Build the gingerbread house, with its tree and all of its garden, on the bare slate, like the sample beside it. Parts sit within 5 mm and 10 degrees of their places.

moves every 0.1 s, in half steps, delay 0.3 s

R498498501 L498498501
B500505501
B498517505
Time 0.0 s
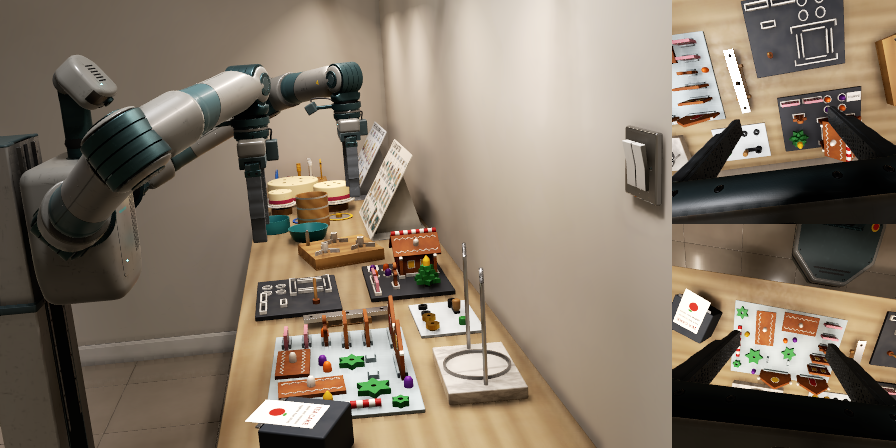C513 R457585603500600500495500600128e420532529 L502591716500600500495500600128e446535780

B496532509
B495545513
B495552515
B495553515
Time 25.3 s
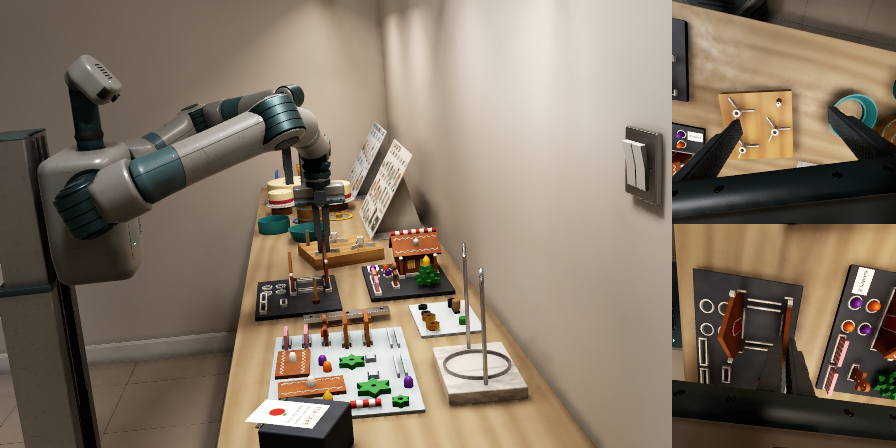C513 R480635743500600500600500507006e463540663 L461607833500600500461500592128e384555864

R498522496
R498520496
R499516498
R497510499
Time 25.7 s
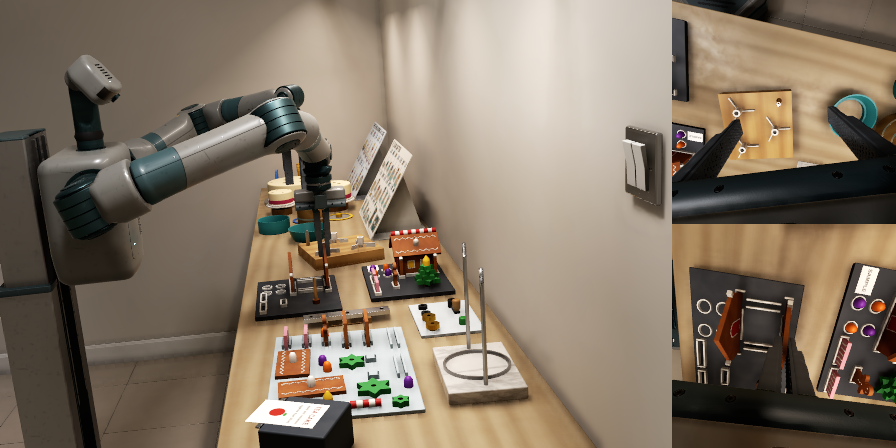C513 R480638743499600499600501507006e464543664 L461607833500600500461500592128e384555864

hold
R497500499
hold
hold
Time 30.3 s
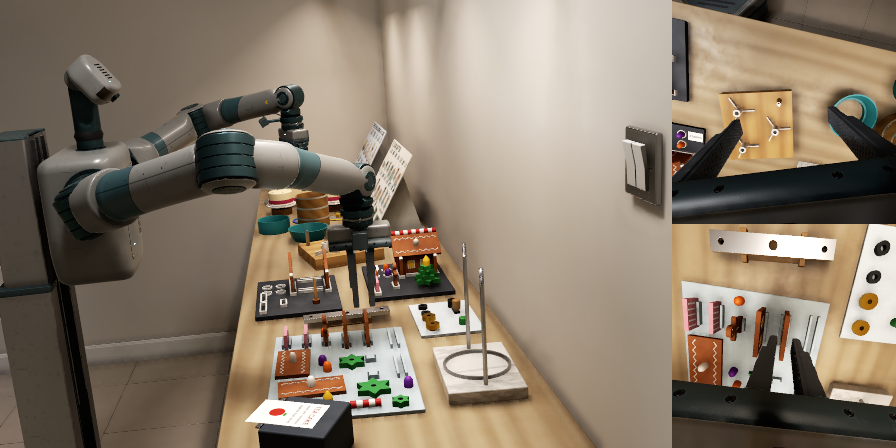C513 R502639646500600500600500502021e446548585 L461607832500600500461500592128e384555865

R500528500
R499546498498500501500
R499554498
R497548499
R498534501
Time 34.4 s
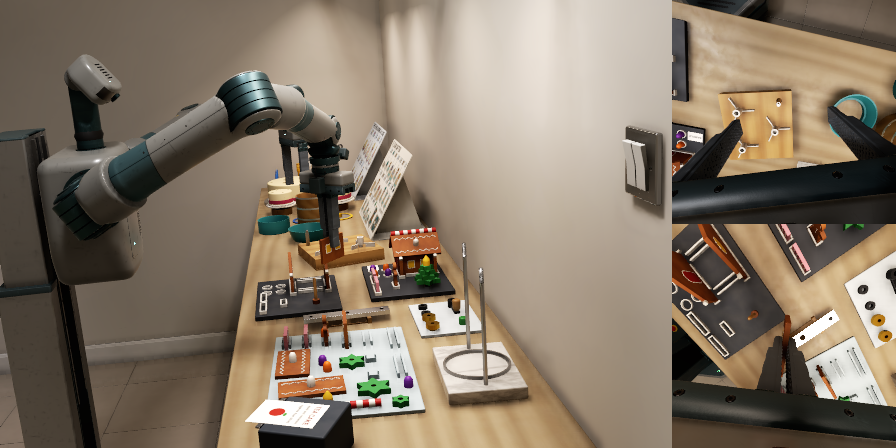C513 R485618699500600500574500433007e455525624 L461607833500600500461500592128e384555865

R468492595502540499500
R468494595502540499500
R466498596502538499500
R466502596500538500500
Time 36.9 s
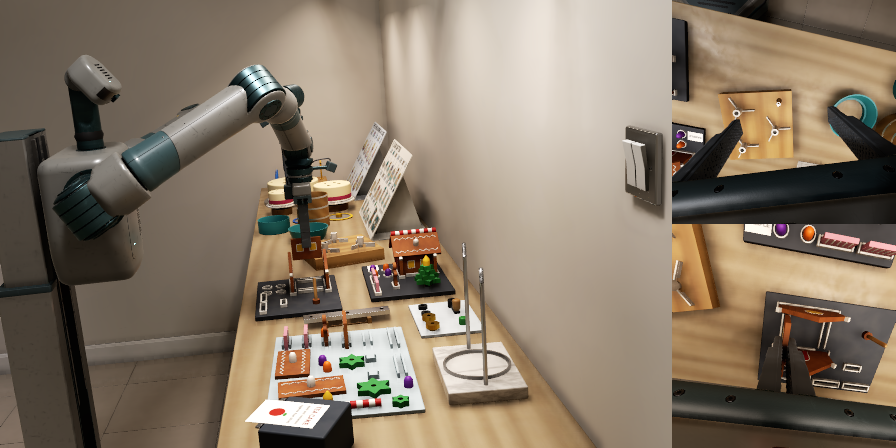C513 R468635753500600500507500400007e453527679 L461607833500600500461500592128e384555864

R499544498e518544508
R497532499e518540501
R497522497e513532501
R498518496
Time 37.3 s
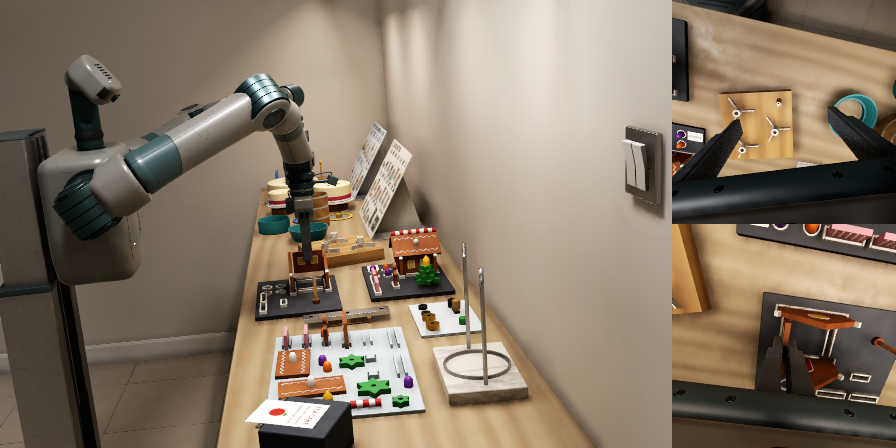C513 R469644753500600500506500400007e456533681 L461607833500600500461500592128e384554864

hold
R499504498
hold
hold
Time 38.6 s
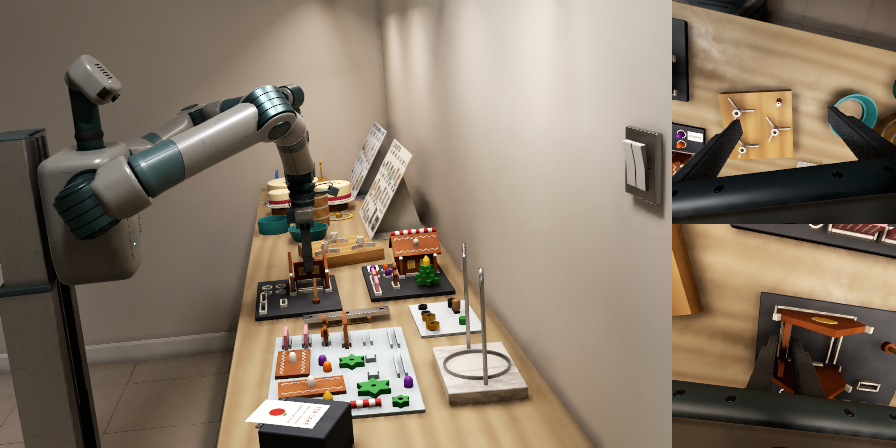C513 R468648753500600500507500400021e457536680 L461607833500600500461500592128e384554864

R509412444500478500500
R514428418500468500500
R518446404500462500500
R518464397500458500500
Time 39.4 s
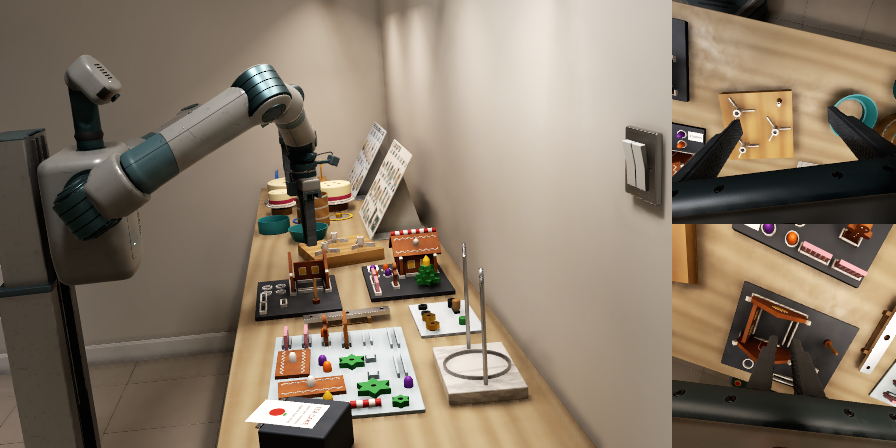C513 R473626732500600500536500407021e457525655 L461607832500600500461500592128e384554864

R520500392500456500500e501514402
R520502392500458500500
R520506392498458501500
R520508392498458501500
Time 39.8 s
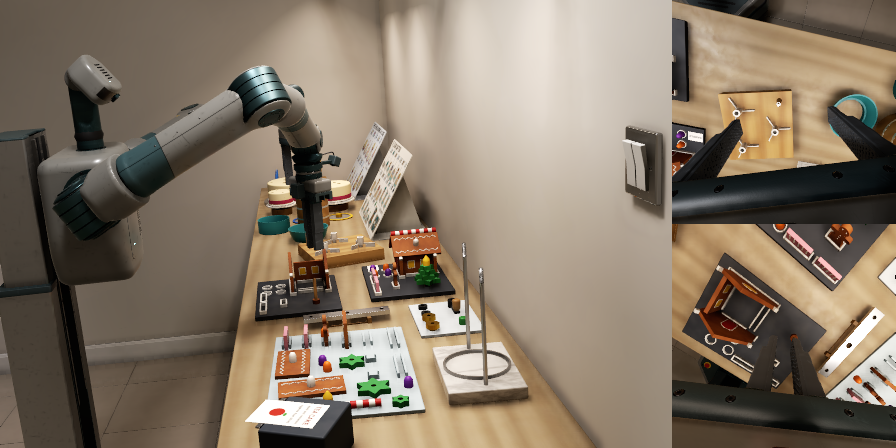C513 R477625711500600500561500421021e458526636 L461607833500600500461500592128e384555865

R519510395498458501500
R519512395500456500500
R519514395500458500500e480528411
R520514392500458500500e477528414
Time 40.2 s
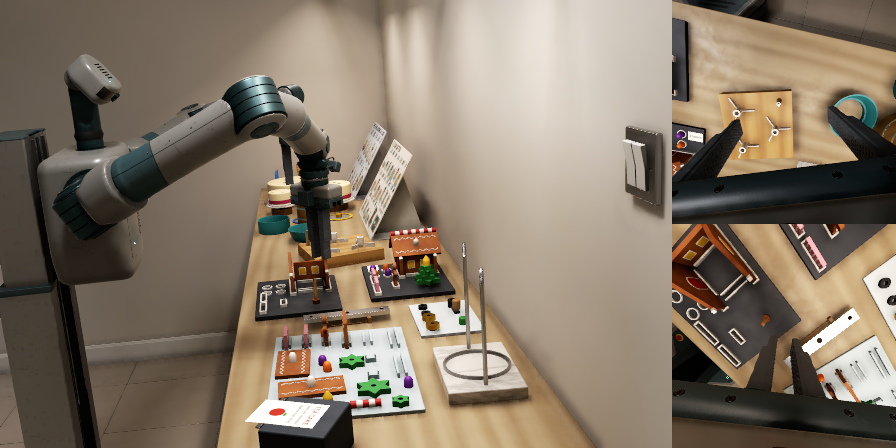C513 R481627695500600500577500437021e456530619 L461607833500600500461500592128e384554865

R521516394500458500500e476532417
R521518394499458498500e474536418
R520522392499458498500e472536423
R518524393500458500500e469536426
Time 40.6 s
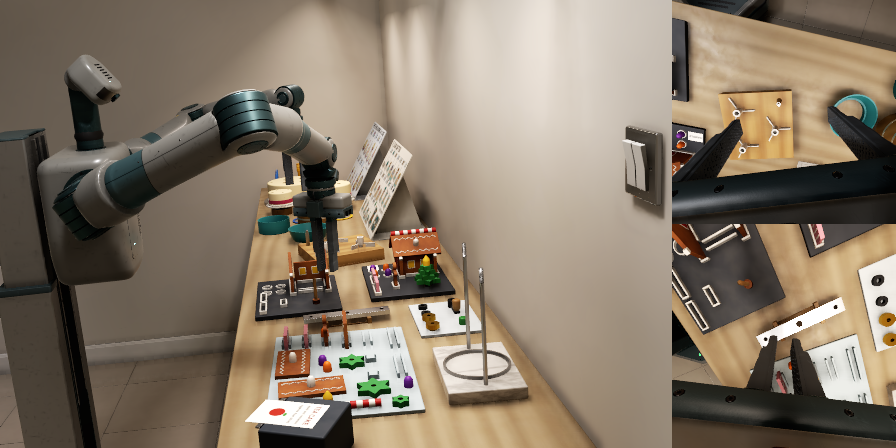C513 R484629677500600500591500459021e452535603 L461607833500600500461500592128e384555865

R519526395500458500500
R518526404500460500500
R515524416497466499500
R511522437497474499500
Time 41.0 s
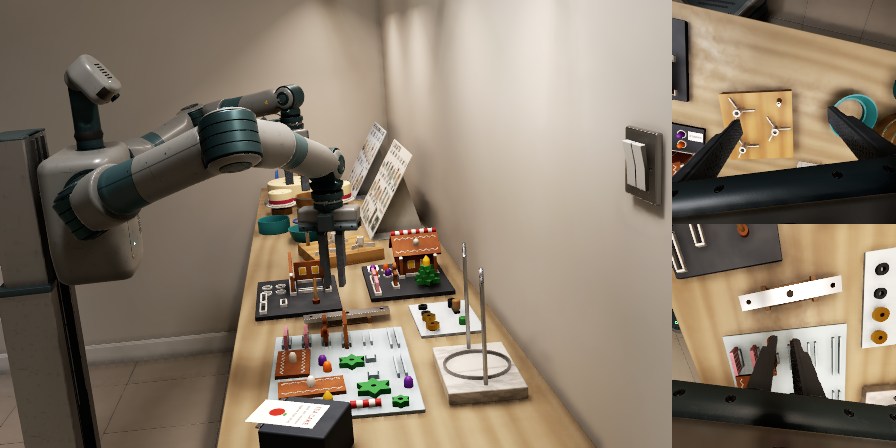C513 R489634657500600501599500486021e446541588 L461607832500600500461500592128e384555865

R507518458497484499500
R503514477500490500500
hold
hold
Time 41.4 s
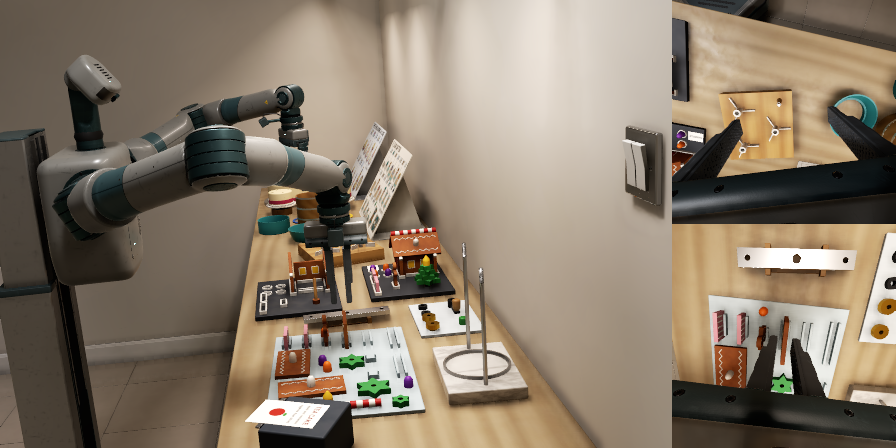C513 R491638647500600500600500500021e443546581 L461607832500600500461500592128e384555865

R499498498
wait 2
R497512499
R497530499
R497548499e515520511
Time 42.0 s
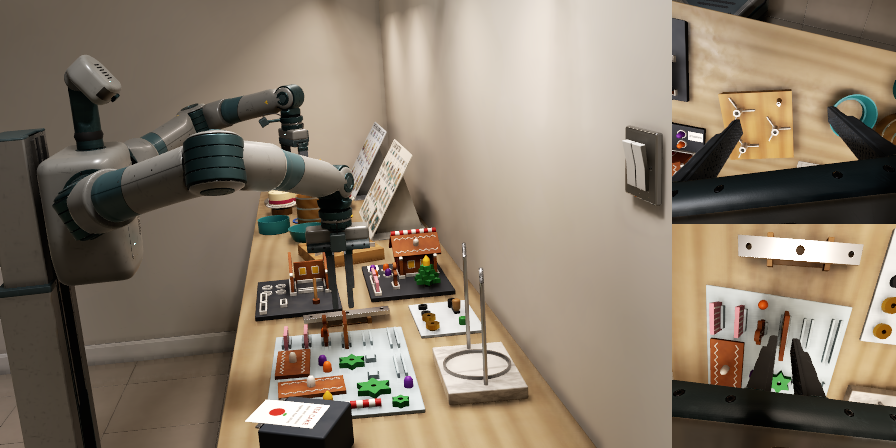C513 R491639645500600500600500502021e442547580 L461607832500600500461500592128e384555865

R499554498e515520511
R499546498
R497534499
R497518499
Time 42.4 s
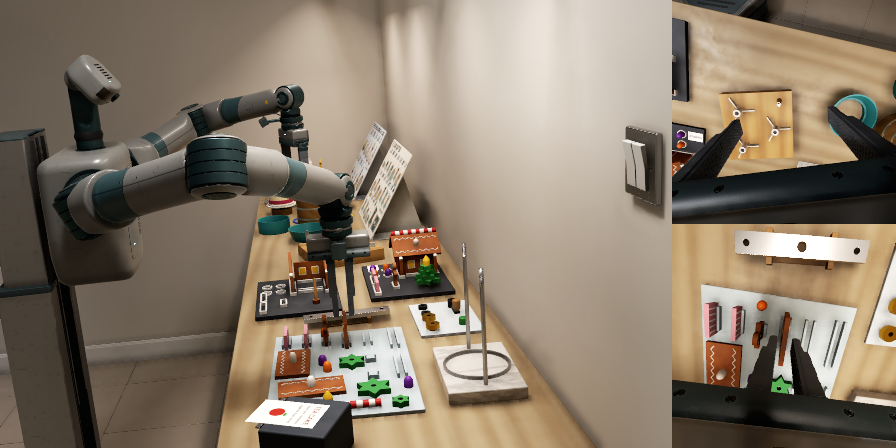C513 R491647645500600500600500502021e444549581 L461607832500600500461500592128e384555865

hold
hold
hold
R498498501500500500497
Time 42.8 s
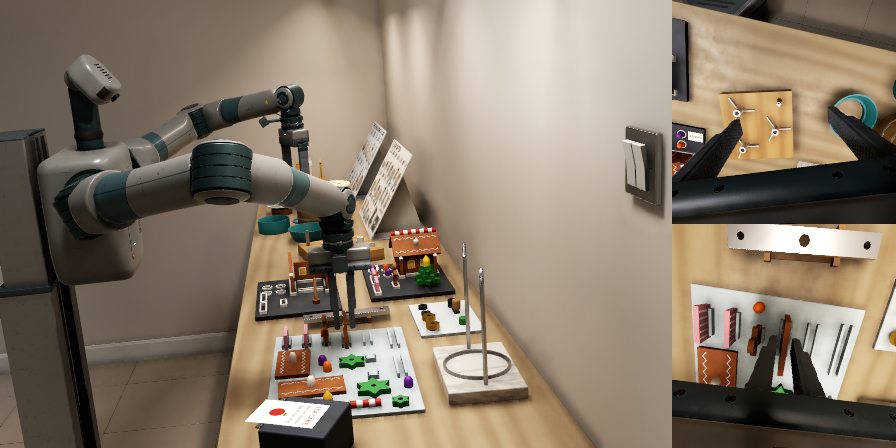C513 R491651645500600500600500502021e445551581 L461607832500600500461500592128e384555865

R498498501500500500496
hold
R499498498500500500497
hold
R499498498500500500497
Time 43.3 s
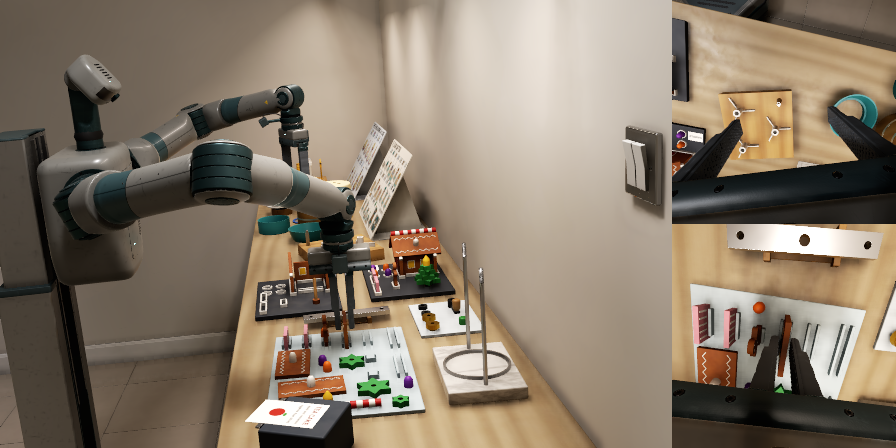C513 R491651645500600500600500502017e445551581 L461607832500600500461500592128e384555865

hold
R497498499500500500497
hold
hold
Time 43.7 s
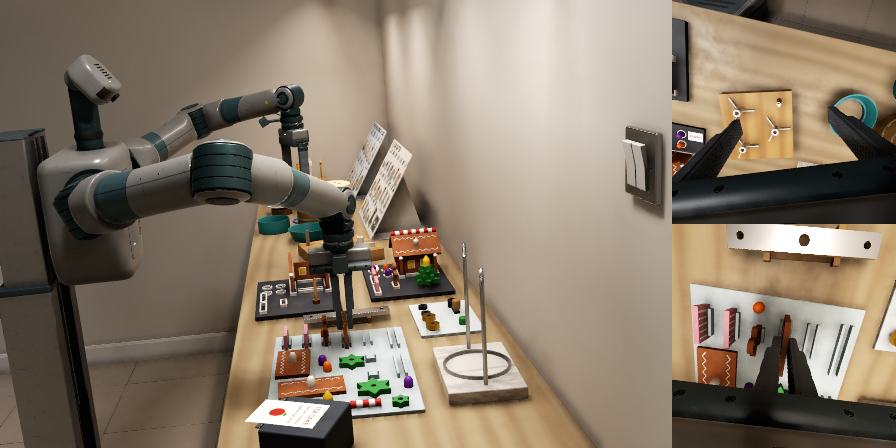C513 R491651645500600500600500502011e445552581 L461607832500600500461500592128e384555865

R497496499
R499480498
R498460501
R495432513499506498500
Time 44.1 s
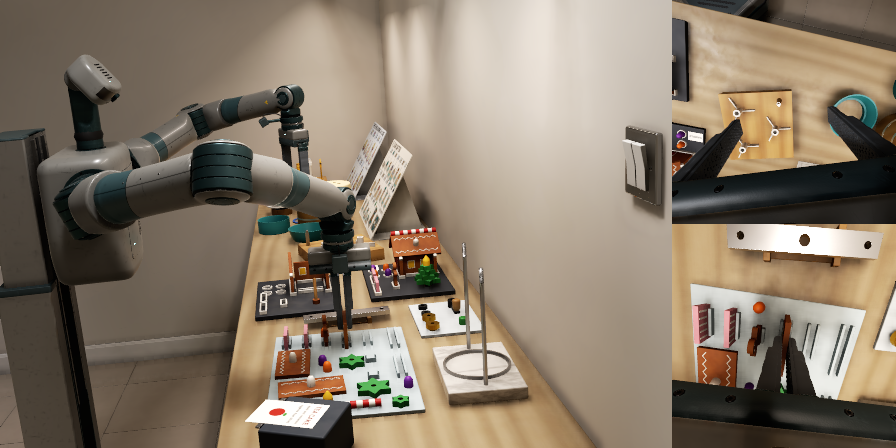C513 R491650645500600500600500502007e445551581 L461607832500600500461500592128e384555865

R490414528500514500500
R486410549500526500500e506448530
R481420569500534500500e514446544
R477438579500540500500e521450556
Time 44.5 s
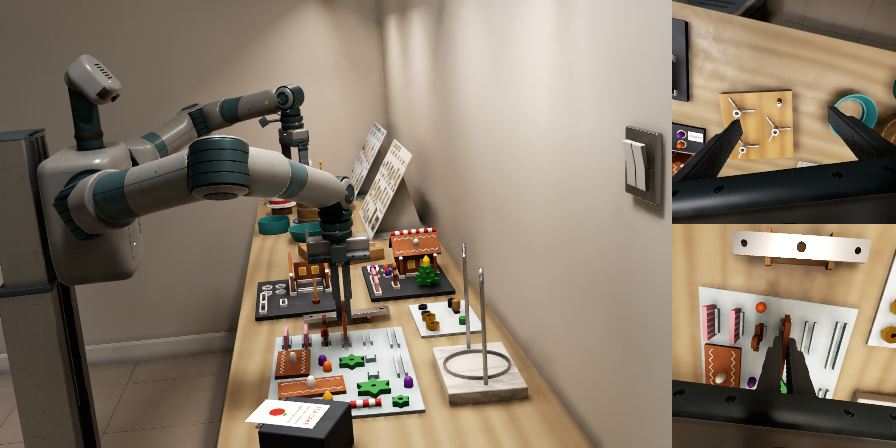C513 R491641647500600500600500499007e443547581 L461607832500600500461500592128e384555865

R477452585500544500500e525458561
R477464585500546500500e528462567
R476470588500546500500e529468570
R476478588500544500500e527470571
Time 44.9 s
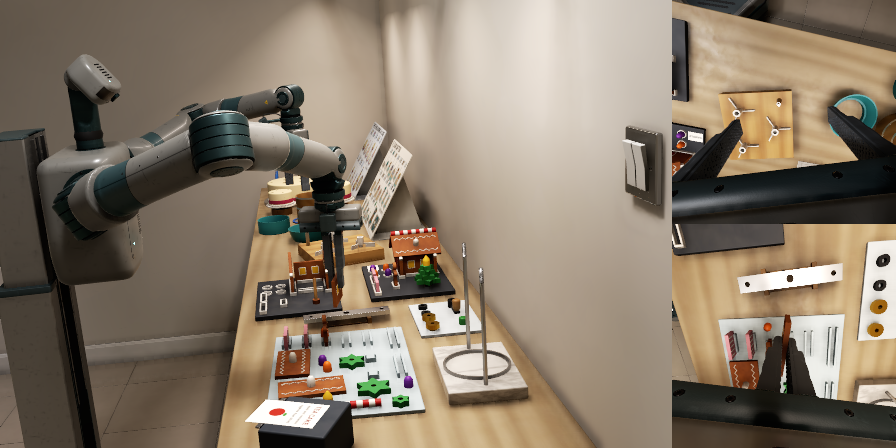C513 R487629660500600500597500477007e446538589 L461607833500600500461500592128e384555865

R476482588502544499500e524470574
R475486586502544499500e523470577
R475488586502546499500e521474578
R475492586503546501500e523480581
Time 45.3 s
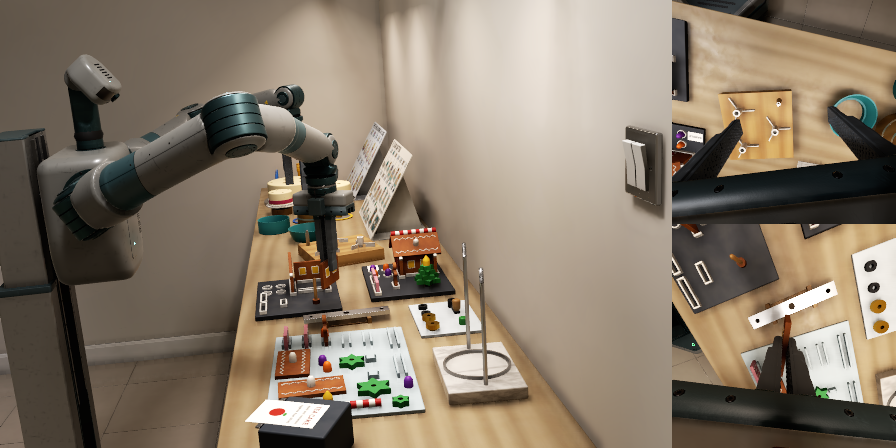C513 R484625676500600499587499451007e450532602 L461607833500600500461500592128e384555865

R476494588501546502500e520480585
R476498588500546500500e518480586
R478500587500544500500e514482587
R475500586502544499500
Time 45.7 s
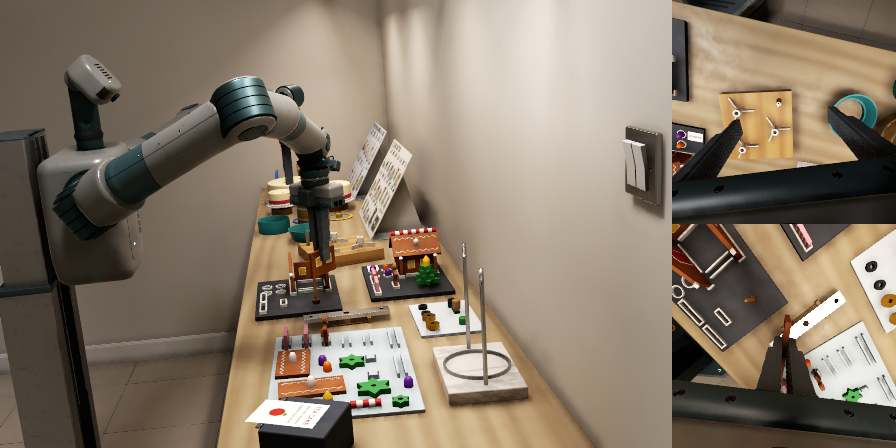C513 R480624691500600500571500429007e454527615 L461607833500600500461500592128e384555865

R477502585502544499500
R477504585502546499500
R478508587502546499500
R475510586502544499500
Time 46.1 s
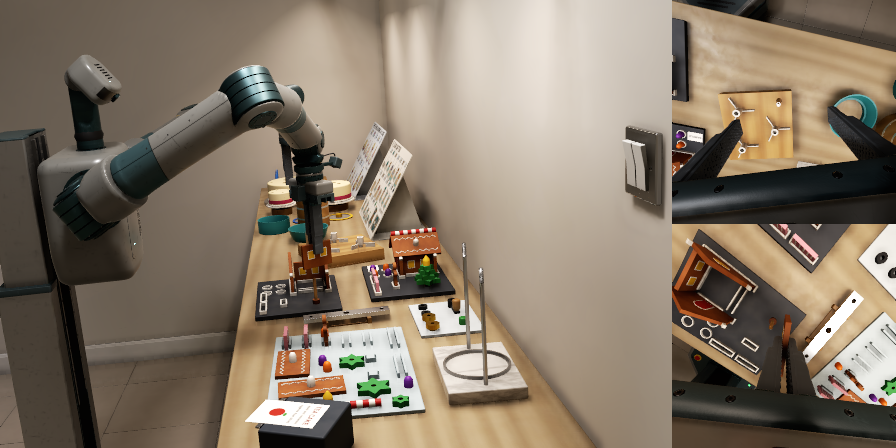C513 R476624706500600499549500413007e456523631 L461607833500600500461500592128e384555865

R476512584500544500500
R479512574500538500500
R482514562500532500500
R487514542502522499500
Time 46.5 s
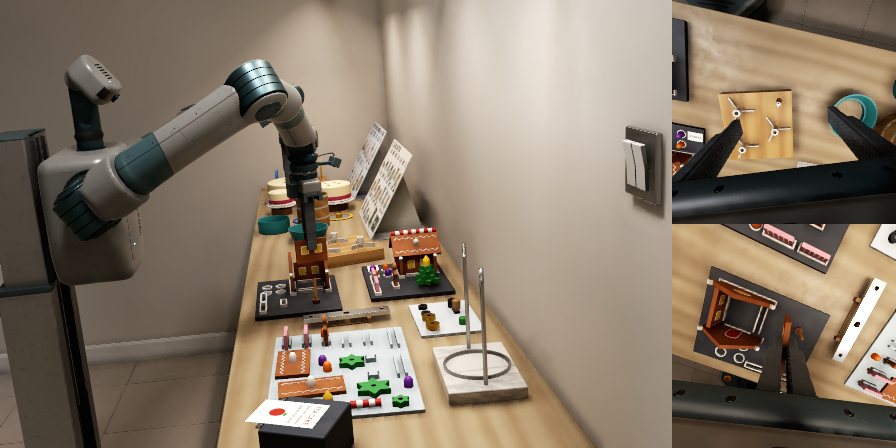C513 R472626722500600500524500403007e456522646 L461607833500600500461500592128e384555865

R491512525502514499500
R496506510
R497502503
hold
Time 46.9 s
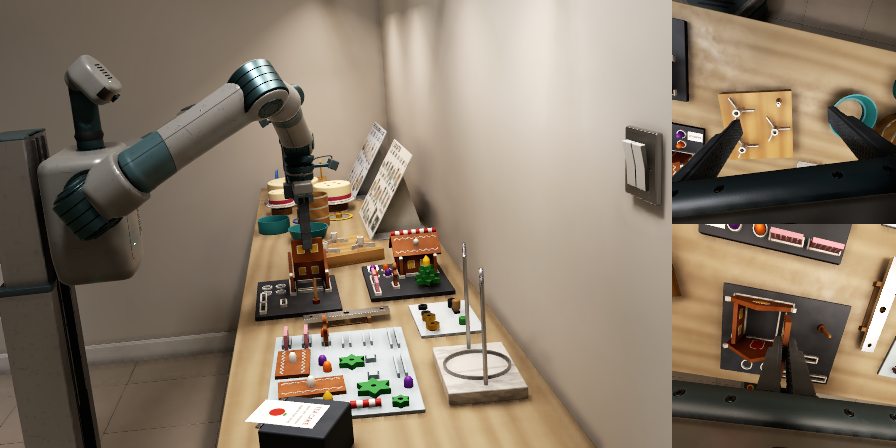C513 R470628731500600500508500400007e456522656 L461607833500600500461500592128e384555864

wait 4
R498498496
hold
R498498496
R498498496
hold
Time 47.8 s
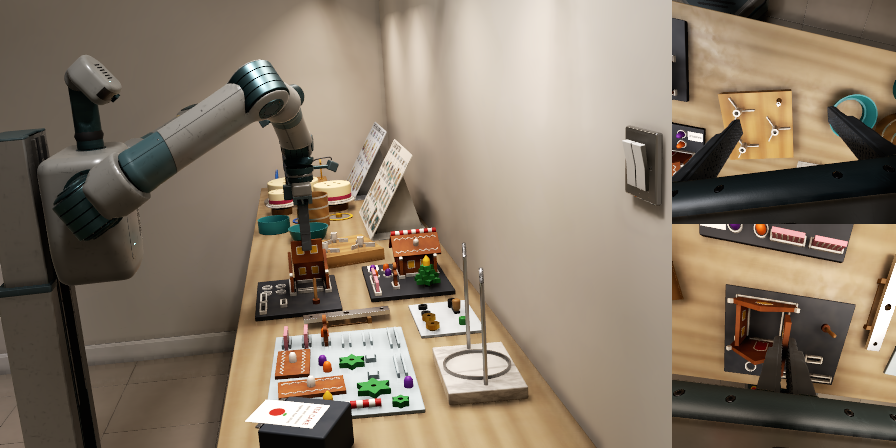C513 R470629731500600500507500400007e456523656 L461607833500600500461500592128e384555864

hold
R499508498e502504510
R499520498500502500500
R497530499
R497534499
R498542496
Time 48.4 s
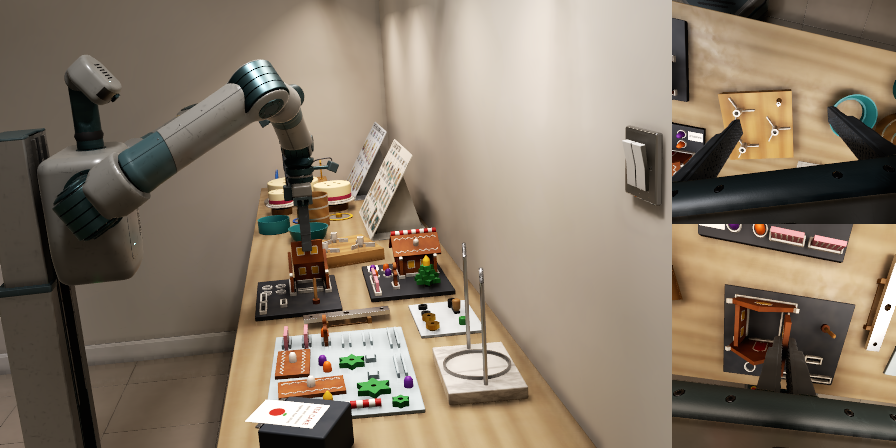C513 R470630731500600500507500400007e456523657 L461607833500600500461500592128e384554864

R498550496
R497556497
R497556499
R497546499
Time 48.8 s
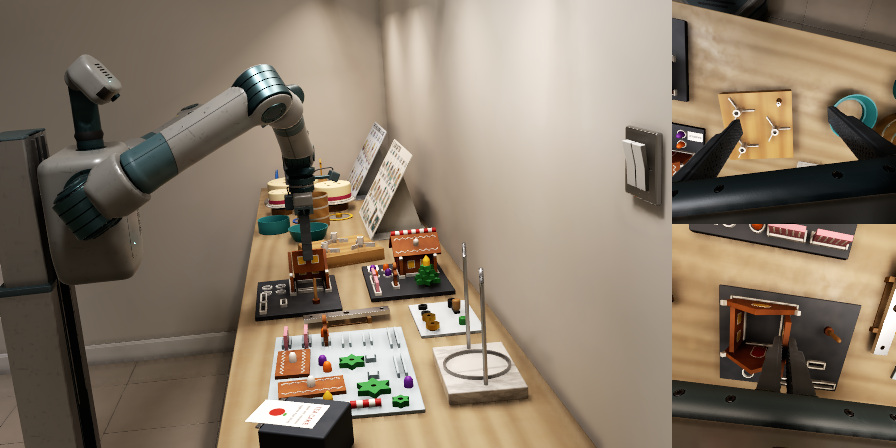C513 R470638731500600500506500400007e458526659 L461607833500600500461500592128e384554865

R499532498
R499524498
R498518496
R499512498
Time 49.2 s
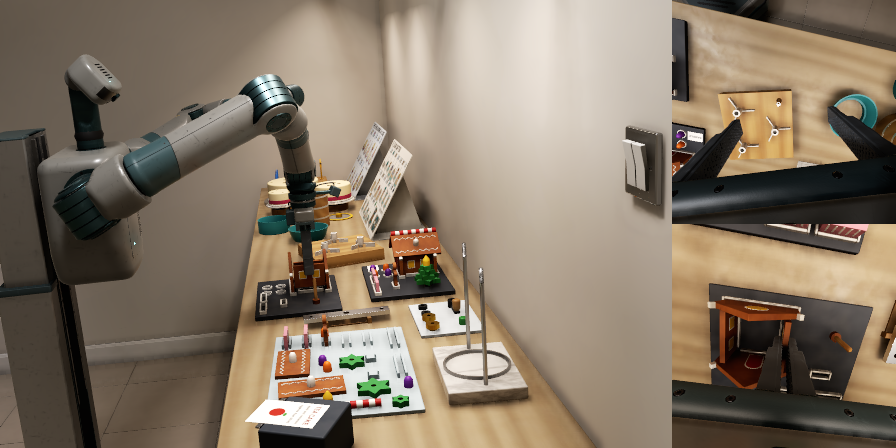C513 R470646731499600500506500400007e460531661 L461607833500600500461500592128e384554865

hold
R497500499
hold
hold
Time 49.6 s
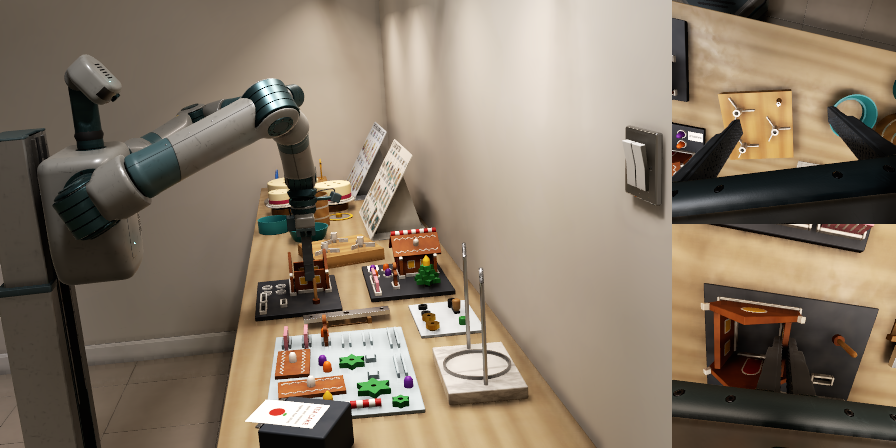C513 R470649731500600500506500400007e460533662 L461607833500600500461500592128e384554865

R497500499500498500523
hold
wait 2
R498488496
R498472496
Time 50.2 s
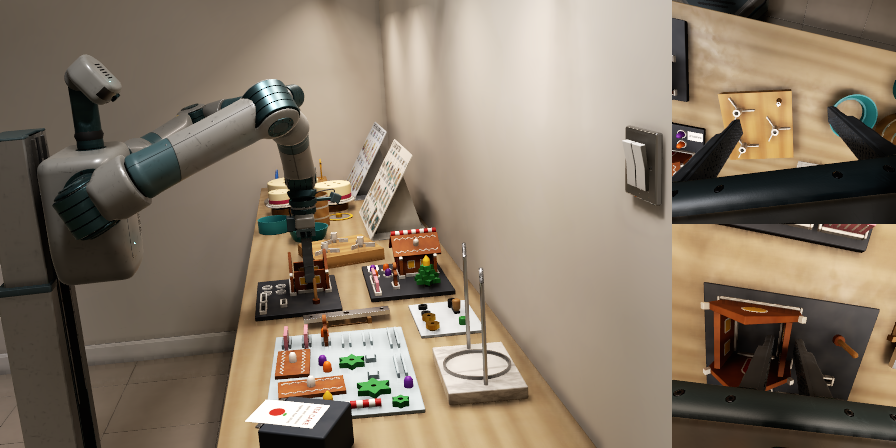C513 R470649731499600500507500400030e460533662 L461607833500600500461500592128e384554865

R500450494
R499434487500498500500
R502428462500492500500
R504436431500484500500
R508450399500478500500
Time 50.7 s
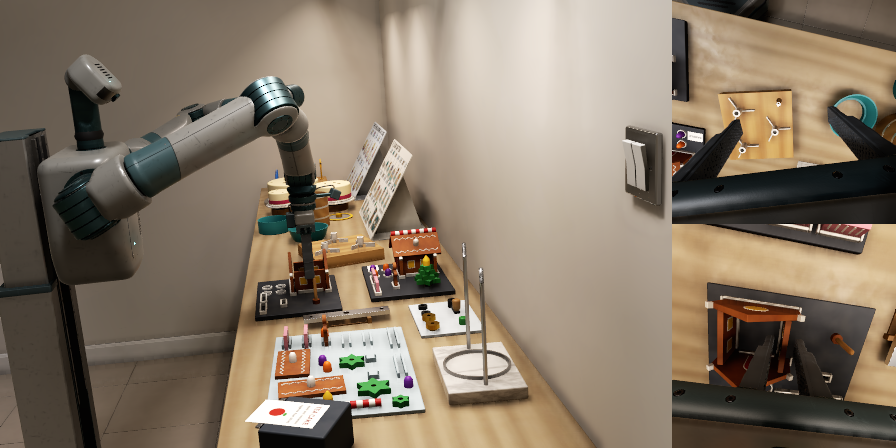C513 R470643731500600500508500400030e459529659 L461607833500600500461500592128e384554865

R508464380500472500500e489482385
R511476370500470500500e488490377
R510486368500468500500e485500376
R510494368500468500500e483510375
